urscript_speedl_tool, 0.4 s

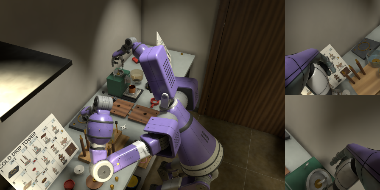R -182 1055 1647, 0 100 0, -99 0 15, 41, tips 15 12 126, 22 85 128, 5 52 111, -10 40 66. L -249 929 901, 0 100 0, 85 0 -53, 43, tips 15 -18 124, 24 -75 126, 6 -76 125, -10 -40 66. Base. Camera 1313, 0 64 77, 100 -1 0

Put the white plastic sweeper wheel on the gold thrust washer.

speedl(in_tool([0.000, 0.000, 0.000, 0.00, 0.00, 0.00]), a=5) # right
rq_move(67) # right
set_thumb([0.000, -0.024, -0.008]) # right
set_index([-0.011, 0.021, -0.008]) # right
set_middle([0.003, -0.007, -0.045]) # right
set_ring([0.000, 0.000, 0.000]) # right
speedl(in_tool([0.000, 0.000, 0.000, 0.00, 0.00, 0.00]), a=5) # left
rq_move(143) # left
set_thumb([0.000, 0.000, 0.000]) # left
set_index([0.000, 0.000, 0.000]) # left
set_middle([0.000, 0.000, 0.000]) # left
set_ring([0.000, 0.000, 0.000]) # left
set_base([0.000, 0.000, 0.000])
